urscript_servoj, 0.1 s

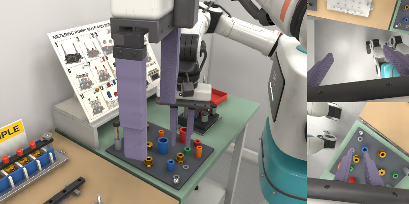R joints 107 10 -92 104 -74 87 -3, 347 27 118, 0 0 -100, 99 12 0, 27. L joints 162 54 -121 97 -47 115 -139, 330 320 366, 0 0 -100, 0 -100 0, 128. Torso joints 328. Base. Camera 240 609 549, 27 -84 -47, -95 -31 0
servoj([1.8594, 0.1672, -1.6123, 1.8155, -1.2927, 1.5135, -0.0585]) # right
rq_move(202) # right
servoj([2.8277, 0.9493, -2.1191, 1.6954, -0.8272, 2.0107, -2.4258]) # left
rq_move(0) # left
set_torso([0.328])
set_base([0.000, 0.000, 0.0000])

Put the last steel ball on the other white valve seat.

servoj([1.8153, 0.0762, -1.6386, 1.7523, -1.3387, 1.4750, -0.0788]) # right
servoj([2.8281, 0.9493, -2.1189, 1.6962, -0.8263, 2.0100, -2.4246]) # left
set_base([0.000, 0.000, -0.0002])
